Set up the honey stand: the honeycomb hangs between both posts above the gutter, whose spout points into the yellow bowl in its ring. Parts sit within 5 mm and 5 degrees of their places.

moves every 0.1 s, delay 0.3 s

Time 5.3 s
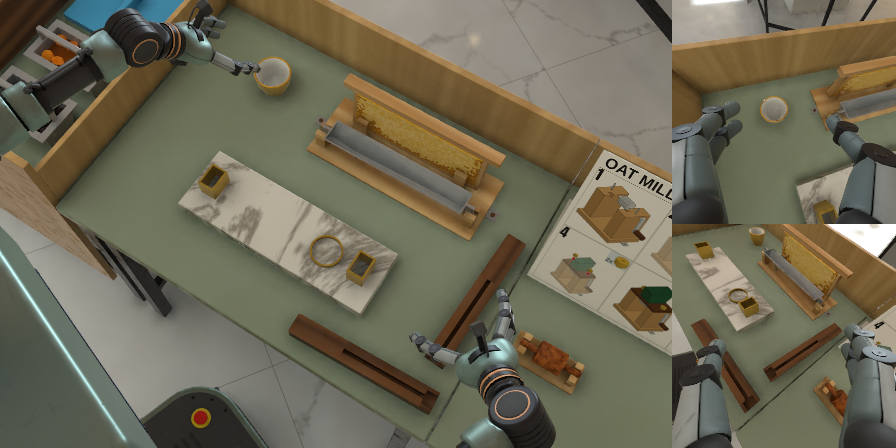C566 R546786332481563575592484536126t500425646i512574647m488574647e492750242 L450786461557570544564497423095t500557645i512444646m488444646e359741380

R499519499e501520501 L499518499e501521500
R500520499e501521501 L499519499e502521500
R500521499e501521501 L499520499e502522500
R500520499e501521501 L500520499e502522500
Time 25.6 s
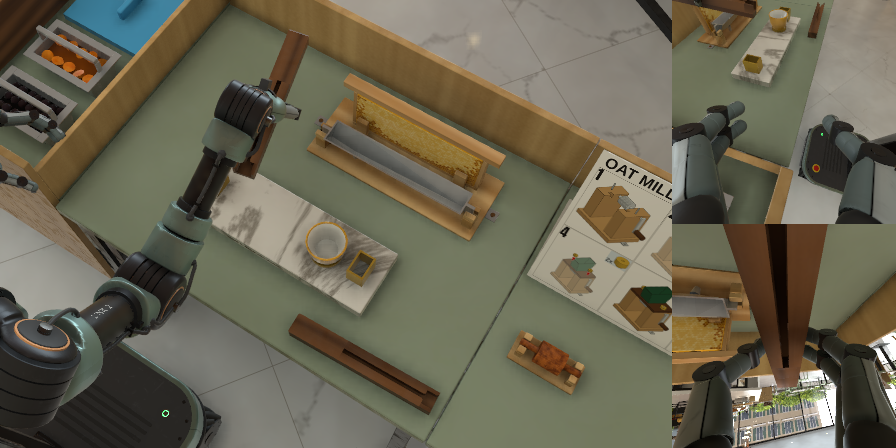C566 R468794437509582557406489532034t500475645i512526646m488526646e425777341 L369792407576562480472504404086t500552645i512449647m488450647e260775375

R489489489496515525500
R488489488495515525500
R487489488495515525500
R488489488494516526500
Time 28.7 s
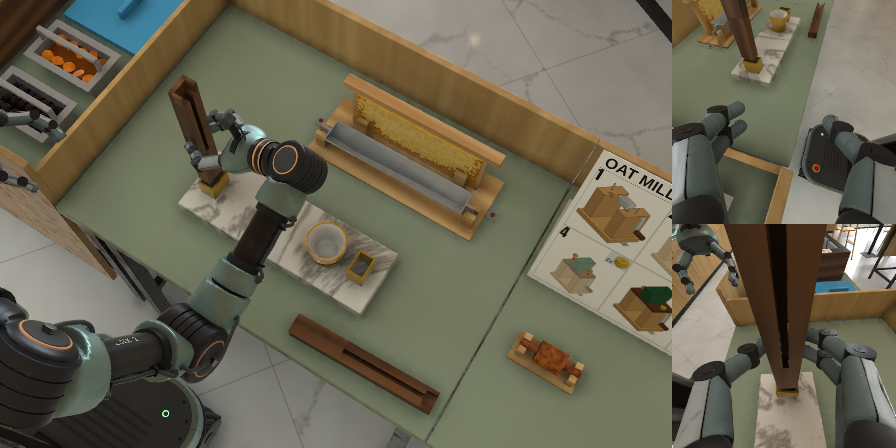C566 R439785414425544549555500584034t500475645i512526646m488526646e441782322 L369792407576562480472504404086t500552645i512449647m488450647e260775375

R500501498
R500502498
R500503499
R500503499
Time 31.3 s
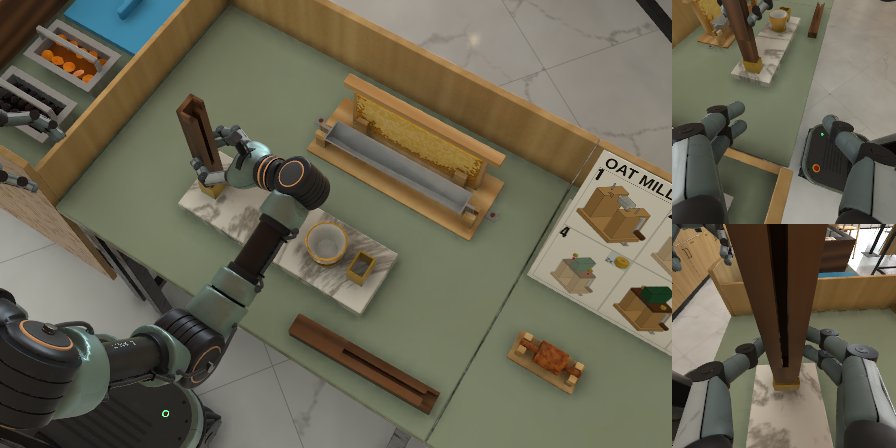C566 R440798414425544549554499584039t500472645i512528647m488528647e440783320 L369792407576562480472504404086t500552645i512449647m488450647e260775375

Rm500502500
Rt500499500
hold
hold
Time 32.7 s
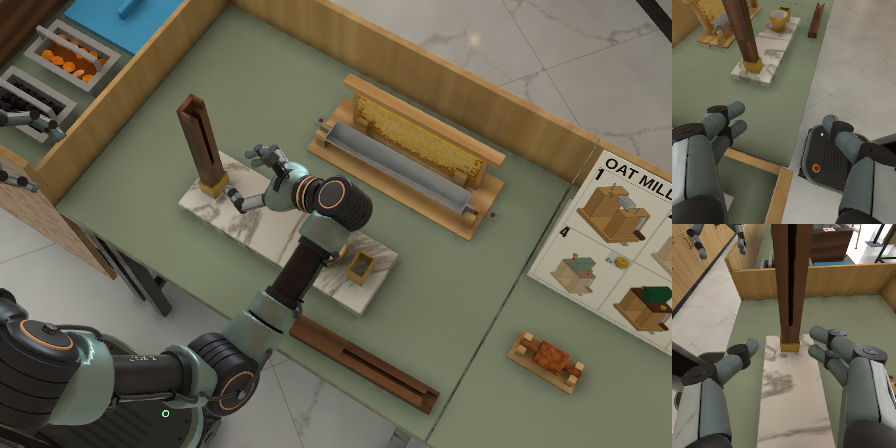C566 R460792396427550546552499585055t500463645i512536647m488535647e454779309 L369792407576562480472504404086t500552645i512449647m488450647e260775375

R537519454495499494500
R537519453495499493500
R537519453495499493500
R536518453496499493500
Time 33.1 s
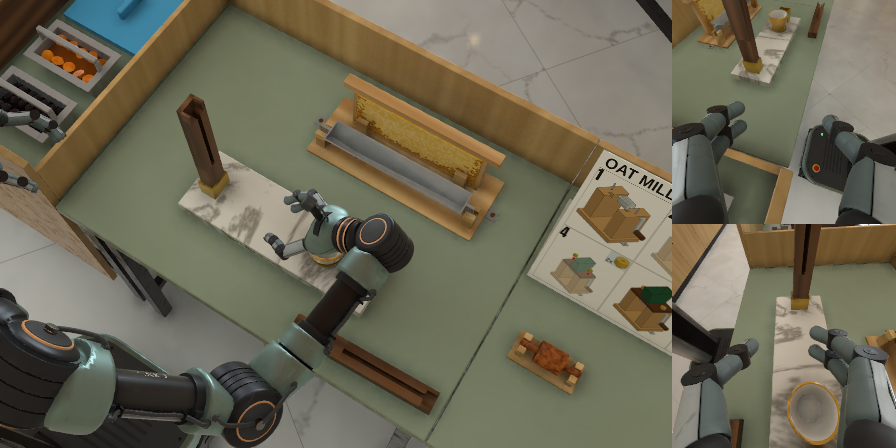C566 R477800378430559540550500586056t500463645i512536647m488536647e463773297 L369792407576562480472504404086t500552645i512449647m488450647e260775375

R536518452496499493500
R534518453495499493500
R533517452495500492500
R533517451496500492500
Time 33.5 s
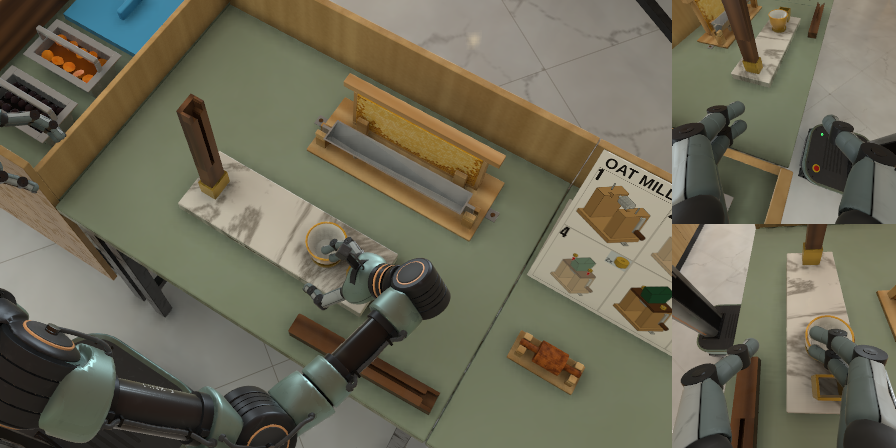C566 R493808358436568536549501587056t500463645i512536647m488536647e469767287 L369792407576562480472504404086t500552645i512449647m488450647e260775375

R533517449496500492500
R531515451496501492500
R525512459496501493500
R517508470497500494500
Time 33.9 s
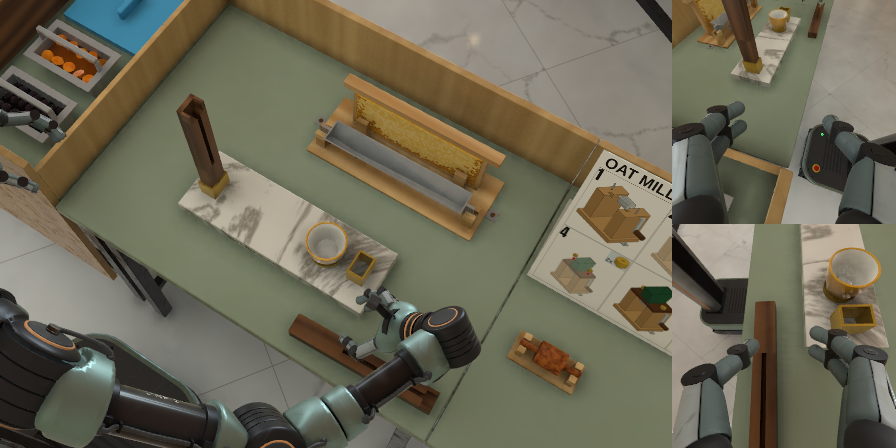C566 R508816338443576531549501587056t500463645i512536647m488536647e473761281 L369792406576562480472504404086t500552645i512449647m488450647e260775375

R509504484
R503501493499500498500
hold
R499499500
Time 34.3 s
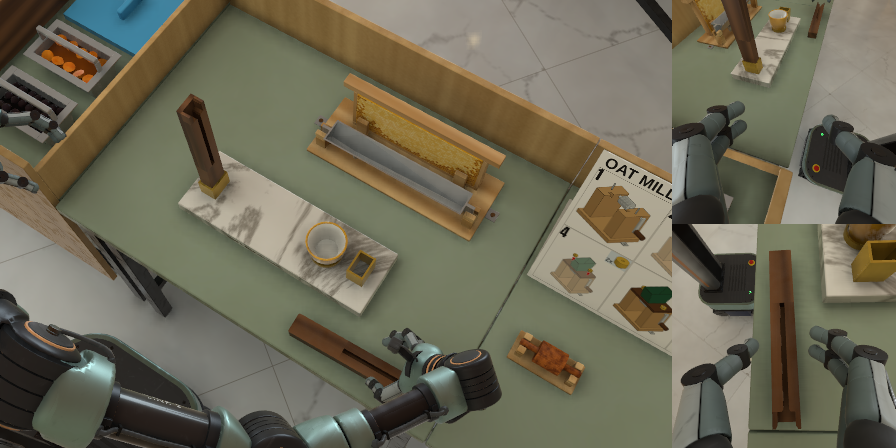C566 R519821322451582528550500587056t500463645i512536647m488536647e475757278 L369792406576562480472504404086t500552645i512449647m488450647e260775375

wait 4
R498499500
R497498501
hold
hold
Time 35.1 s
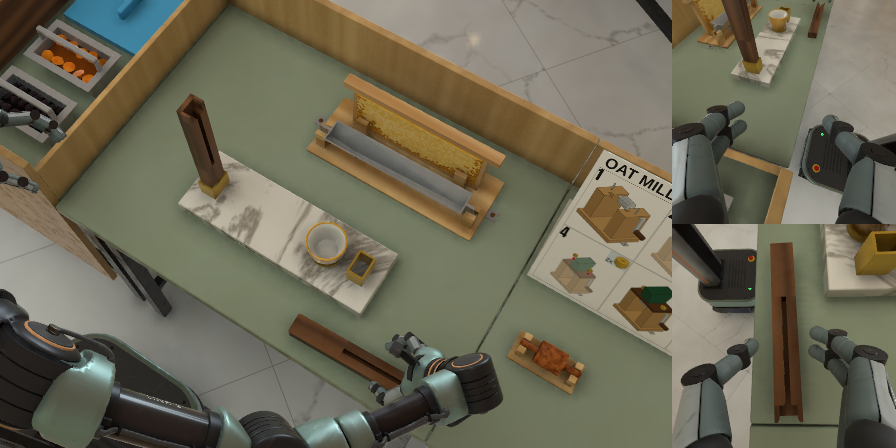C566 R519822322451583528550500587056t500463645i512536647m488536647e475756277 L369792406576562480472504404086t500552645i512449647m488450647e260775375

hold
R493512504
R486525508
R482529510
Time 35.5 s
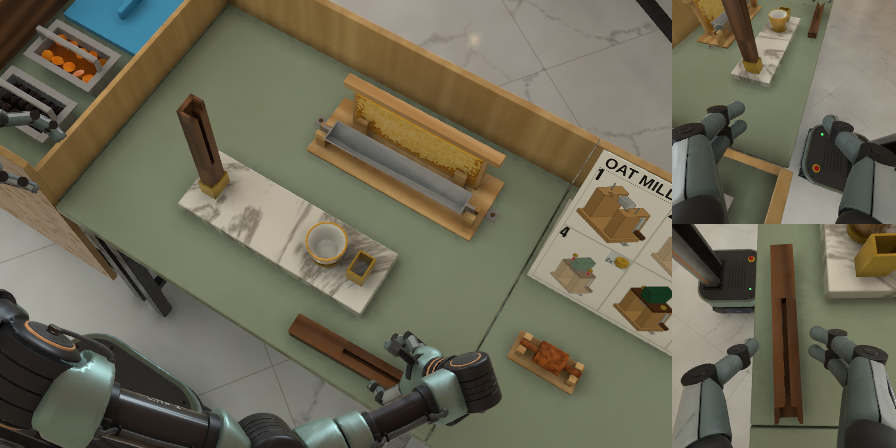C566 R519822322451583528550500587056t500463645i512536647m488536647e475756277 L369792406576562480472504404086t500552645i512449647m488450647e260775375

R484525509i500499500m500499500
R488518506t500504500i500497500m500497500
R492511504t500503500
R495505502t500511500i500489500m500489500
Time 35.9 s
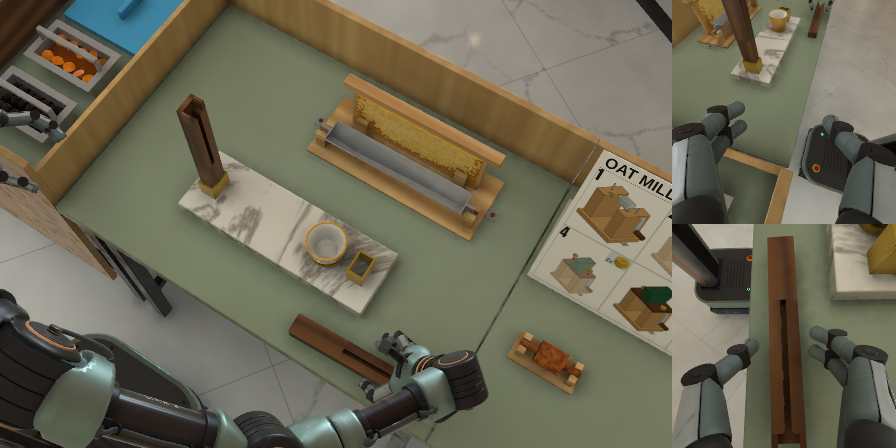C566 R514830325451583528550500587056t500463645i512536647m488536647e472760278 L369792406576562480472504404086t500552645i512449647m488450647e260775375

Rt500512500i500488500m500488500
Rt500511500i500488500m500488500
Rt500506498i500495499m500495499
Rt500515494i500488496m500489496
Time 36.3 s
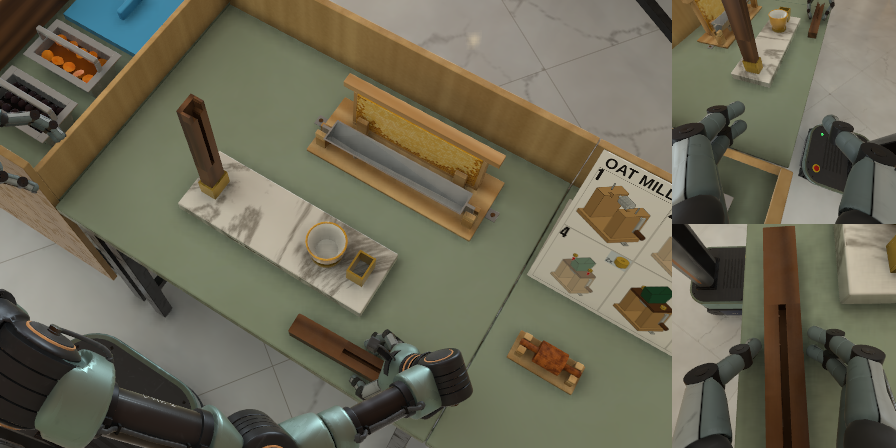C566 R511836327452583528550500587048t500467645i512532647m488532646e470763279 L369792406576562480472504404086t500552645i512449647m488450647e260775375

Rt500525489i500481493m500482493
Rm500482494
Rt500526490i500479493m500480494
R499495499
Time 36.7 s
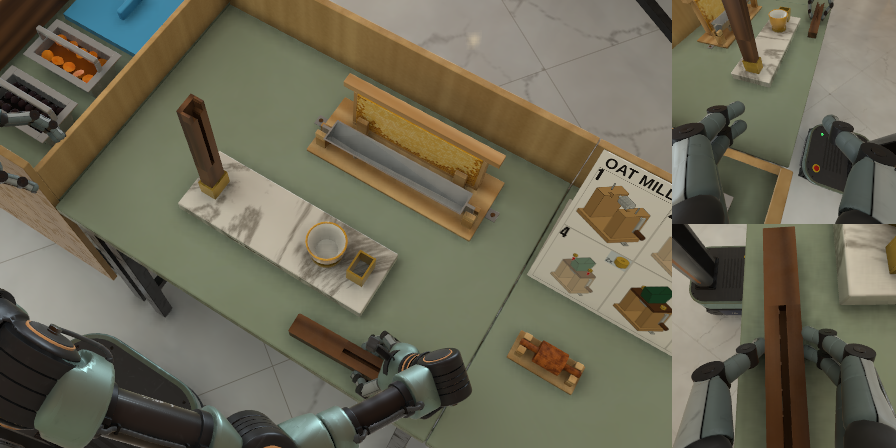C566 R511836327452583528550499587036t500473645i512526647m488526646e470763279 L369792407576562480472504404086t500552645i512449647m488450647e260775375

R499489499
R500479499t500523492i500481494m500482495
R499474499t500518495i500485496m500486497
R499476499t500519493i500484495m500485496
R499482500t500522492i500482494m500483495
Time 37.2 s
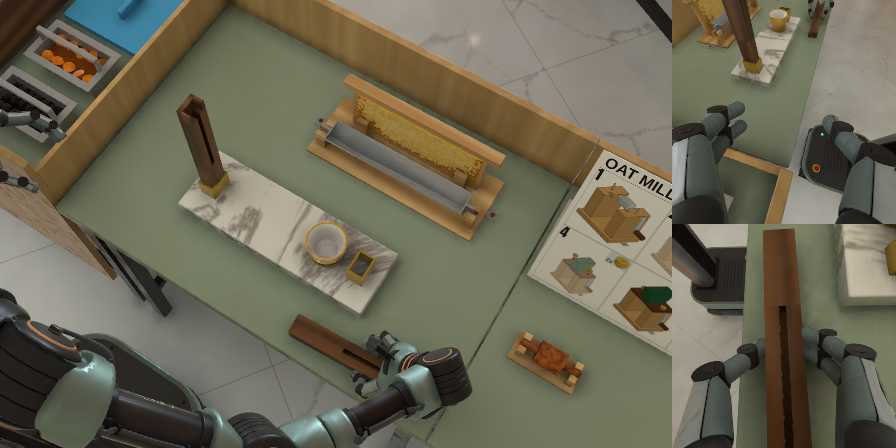C566 R511834327452583528550500587034t500475645i512526646m488526646e470763277 L369792407576562480472504404086t500552645i512449647m488450647e260775375

R499490500t500525490i500480493m500481494
R499496500t500526490i500479493m500480494
hold
hold
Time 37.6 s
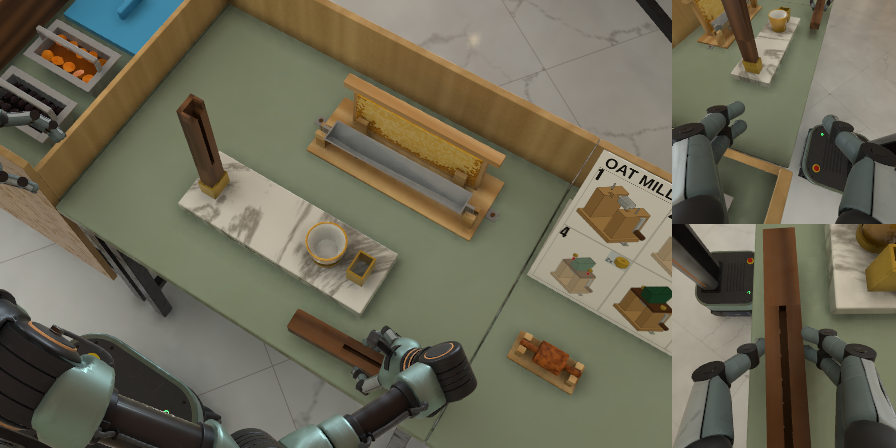C566 R511826327452583528550500587035t500474645i512526646m488526646e471759272 L369792406576562480472504404086t500552645i512449647m488450647e260775375

R506488505497498494500
R514476510493495487500
R521465515490493481500
R523460518489492477500
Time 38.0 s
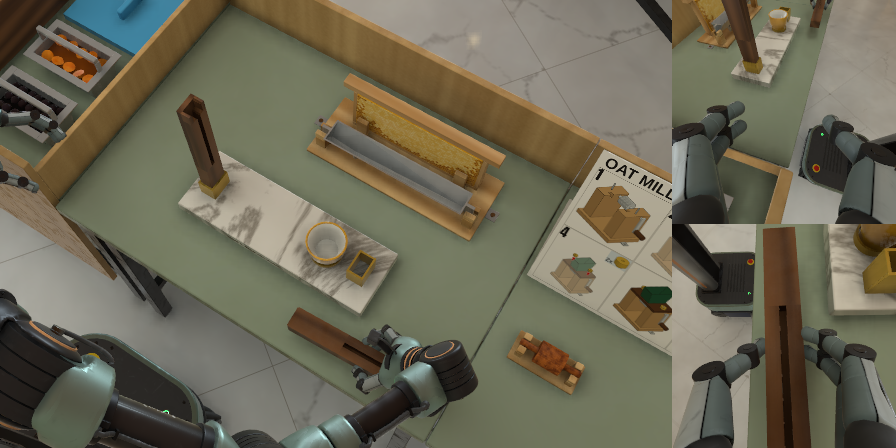C566 R511825327452583527550500587034t500475645i512526646m488526646e472759272 L369792406576562480472504404086t500552645i512449647m488450647e260775375

R523458520489492474500
R521460519489493473500
R518463519490494472500
R515467519491495472500
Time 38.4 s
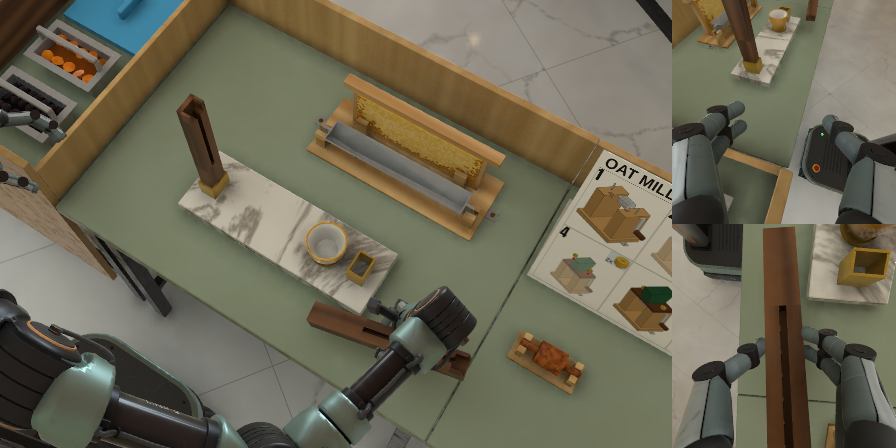C566 R521811334477597511540499592034t500475645i512526646m488526646e474756274 L369792407576562480472504404086t500552645i512449647m488450647e260775375

R511474521491497472500
R508478524492499471500
R502482527493500472500
R496483529494502473500
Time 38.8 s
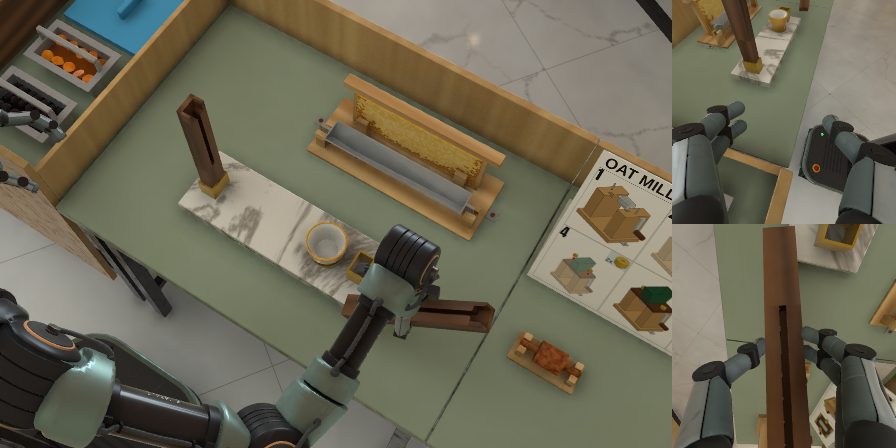C566 R529797342517598497532498595034t500475645i512526646m488526646e474758280 L369792406576562480472504404086t500552645i512449647m488450647e260775375

R487482529494504476500
R480480529493506479500
R475479528492508482500
R469478528491510485500
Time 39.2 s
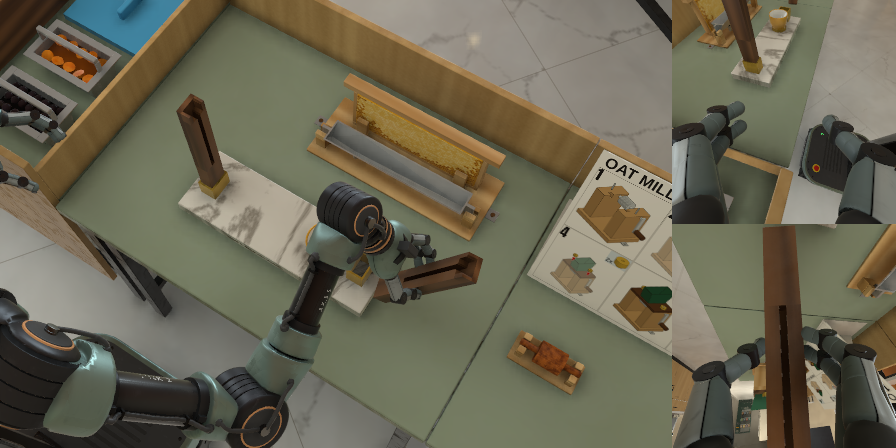C566 R531789353554583488532494595034t500475645i512526646m488526646e465771295 L369792407576562480472504404086t500552645i512449647m488450647e260775375

R464479527491511487500
R462490524491512491500
R466504518492511495500
R479513509495507497500
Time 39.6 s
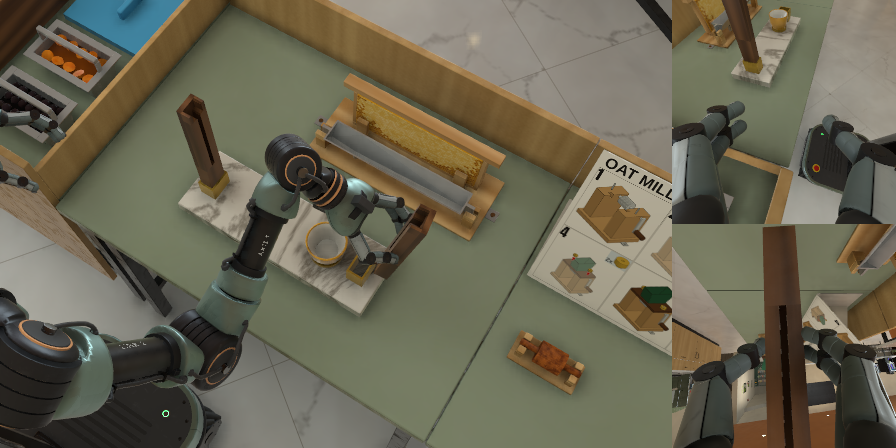C566 R520780364569566472542495591034t500475645i512526646m488526646e446780319 L369792407576562480472504404086t500552645i512449647m488450647e260775375

R492516503
R499511498499501500500
R500505498
R500501499500500500500
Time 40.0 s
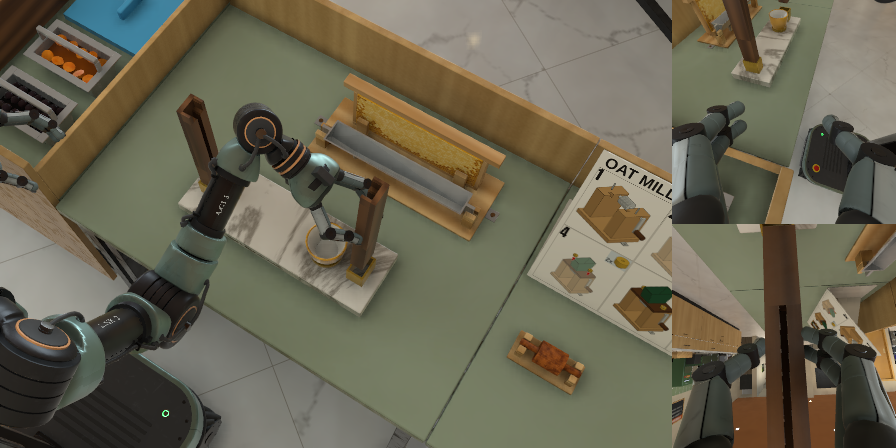C566 R508782371570558457553499585034t500475645i512526646m488526646e430780334 L369792407576562480472504404086t500552645i512449647m488450647e260775375

hold
hold
hold
hold
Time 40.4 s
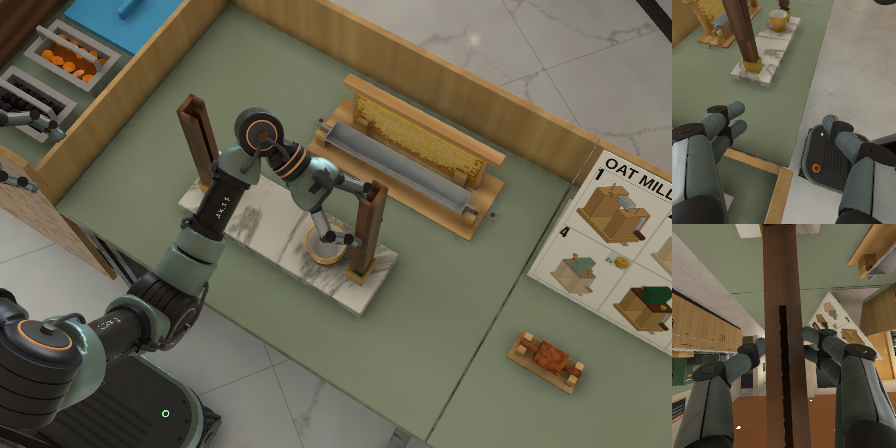C566 R508784371569558457553500585034t500475645i512526646m488526646e429781334 L369792407576562480472504404086t500552645i512449647m488450647e260775375

hold
hold
R500499498
hold
R500499498
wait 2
R497501499500500499500
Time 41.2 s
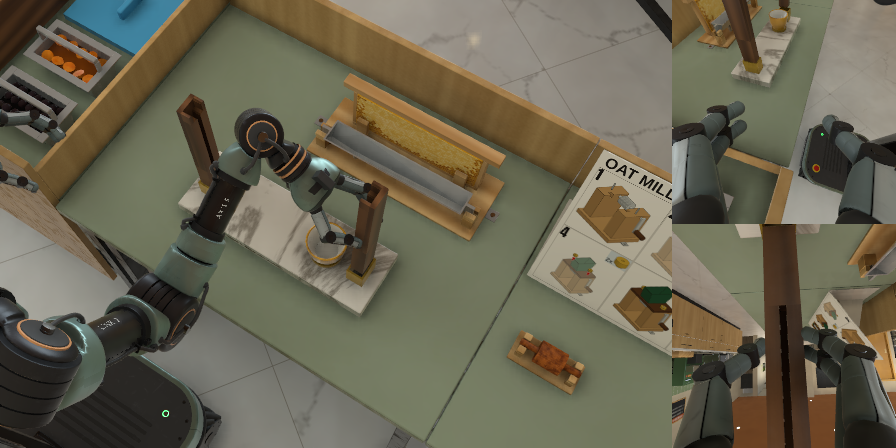C566 R508784371569558457553500585034t500475645i512526646m488526646e429781333 L369792407576562480472504404086t500552645i512449647m488450647e260775375

R495503500499500498500
hold
R498500500
R500501500
R500503499
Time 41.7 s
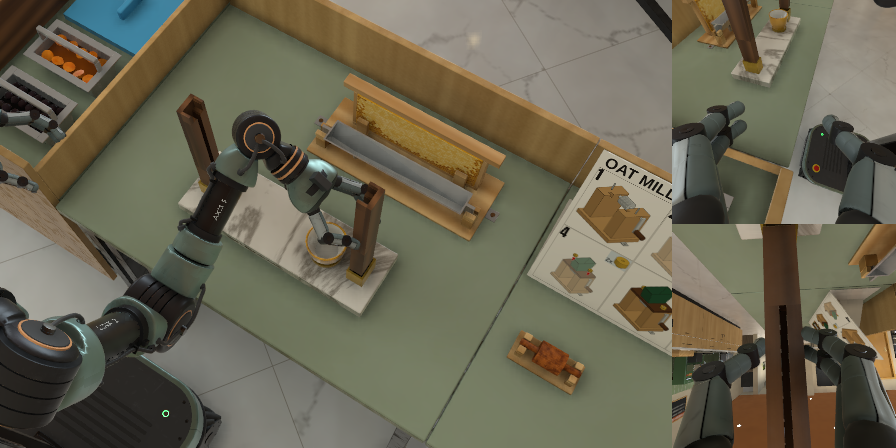C566 R507785371570556456553500585034t500475645i512526646m488526646e428781333 L369792407576562480472504404086t500552645i512449647m488450647e260775375

R500503499
R499504499
R499504499
R500503499
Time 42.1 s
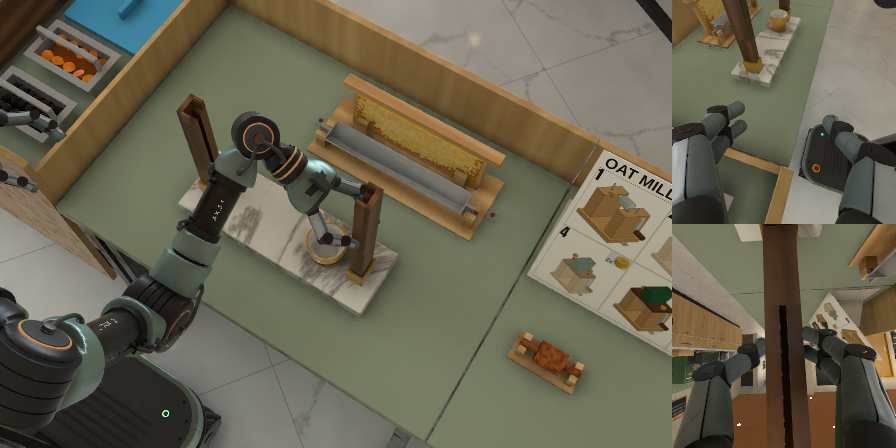C566 R507787371570556456553500585034t500475645i512526646m488526646e427781333 L369792407576562480472504404086t500552645i512449647m488450647e260775375

hold
hold
hold
R499506498
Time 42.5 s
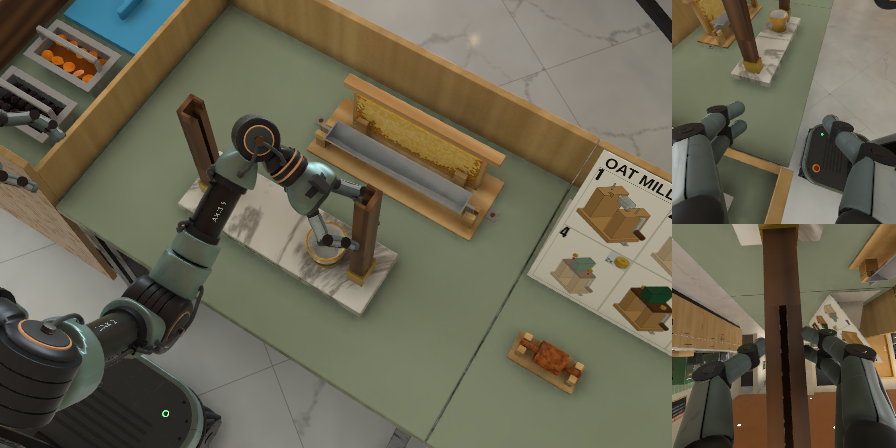C566 R507788371570556456553500585034t500475645i512526646m488526646e427782333 L369792407576562480472504404086t500552645i512449647m488450647e260775375

R499513498
R499516499
R500515499
R500511499
R500507499
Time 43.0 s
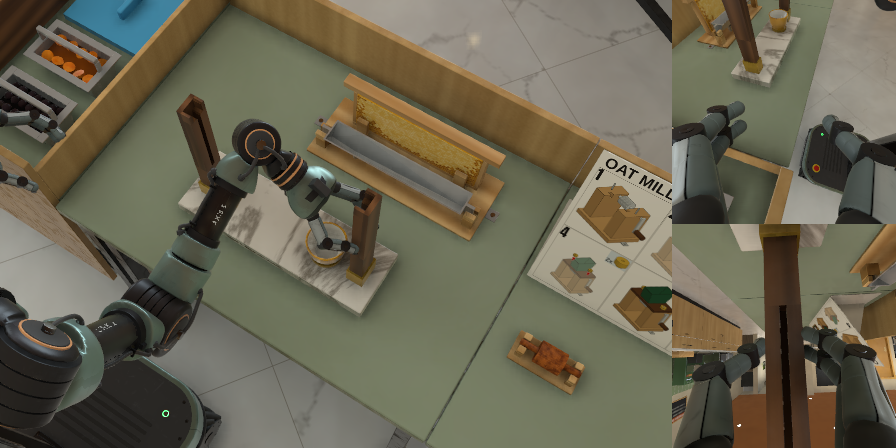C566 R507792371570556456553500585034t500475645i512526646m488526646e426782332 L369792407576562480472504404086t500552645i512449647m488450647e260775375

R499504499
R499503499t500519493i500483495m500485496
Rt500507498i500494499m500495499
Rt500499500i500501500m500501500
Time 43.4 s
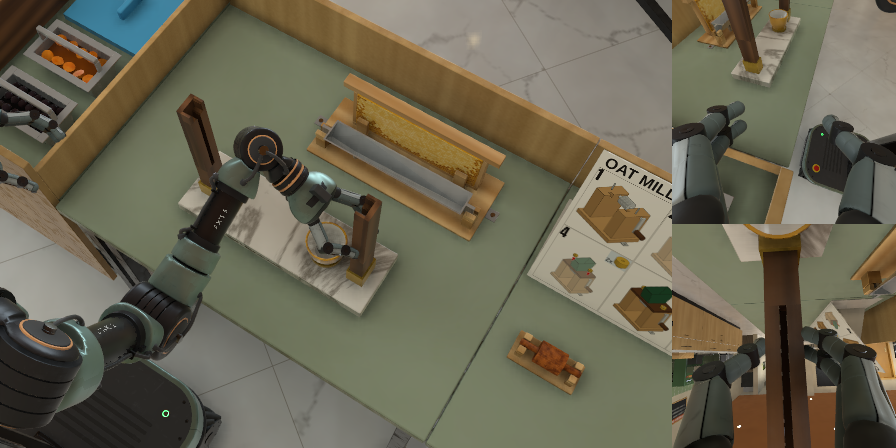C566 R507797371570556456553500585034t500475645i512526646m488526646e426783331 L369792407576562480472504404086t500552645i512449647m488450647e260775375

Rt500498500i500502500m500502500
Rt500497500i500503500m500503500
Rt500496500i500504500m500504500
Rt500494500i500505500m500505500
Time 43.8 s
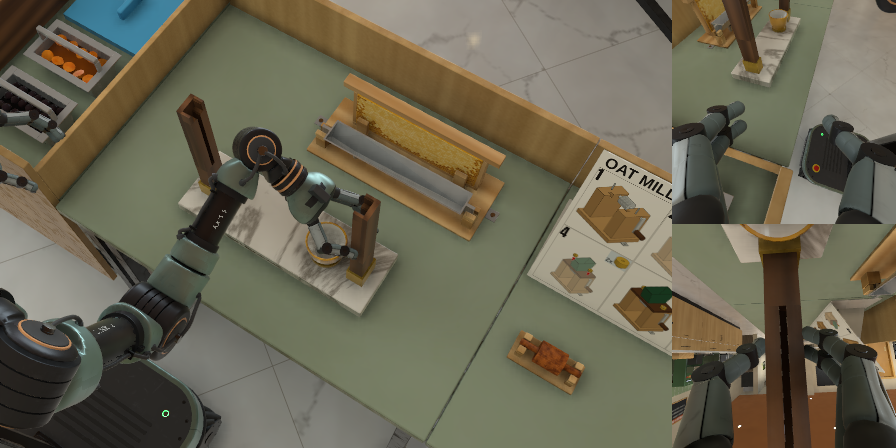C566 R507797371571556456553499585037t500473645i512527647m488527646e426783331 L369792407576562480472504404086t500552645i512449647m488450647e260775375

Ri500503500m500503500
Rt500497500
hold
hold
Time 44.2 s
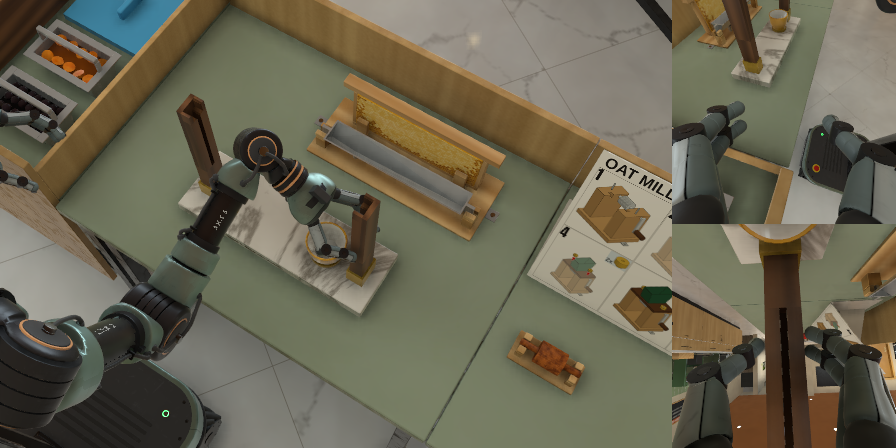C566 R507797371570556456553500585046t500468645i512531647m488531646e426783330 L369792407576562480472504404086t500552645i512449647m488450647e260775375

hold
R495492502
R490484507t500504500i500496500m500496500
R487476516498497504500t500511500i500490500m500490500
R486472524495494510500t500505499i500495499m500496499
R491480529491487515500t500501500i500498500m500498500
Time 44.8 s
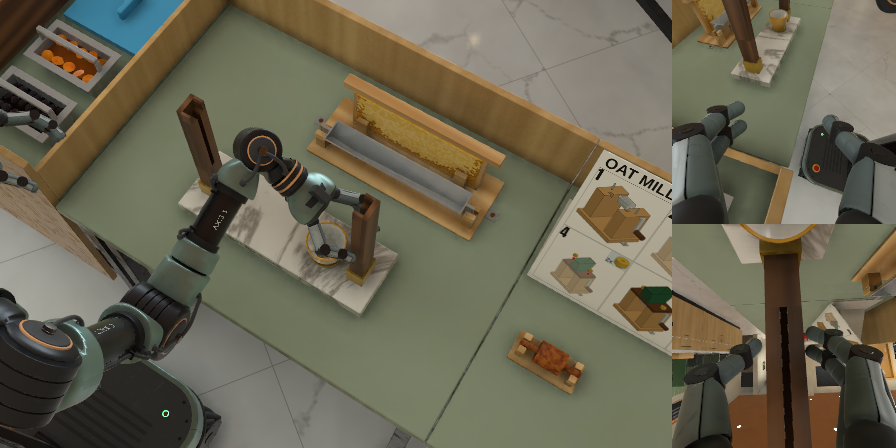C566 R507797371570556456553500585049t500467645i512532647m488532646e425783331 L369792407576562480472504404086t500552645i512449647m488450647e260775375

R497491531487480517500t500504500i500495500m500495500
R502500528484475516500t500503501i500496501m500496501
R504505522484474513500i500495500m500496500
R506509517483473510500t500501500i500498500
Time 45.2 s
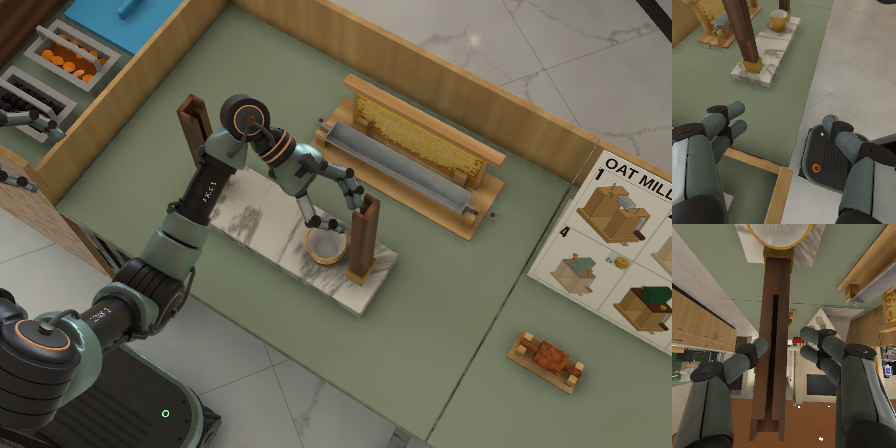C566 R501787381567562459544512589036t500473645i512526646m488526646e424778340 L369792407576562480472504404086t500552645i512449647m488450647e260775375

R507511515482472508500t500511497i500491498m500491498
R507512512482472507500t500503500i500498500m500498500
R508513511481471506500t500506499i500495499m500496499
R508513511481471504500t500497502i500503501m500502501
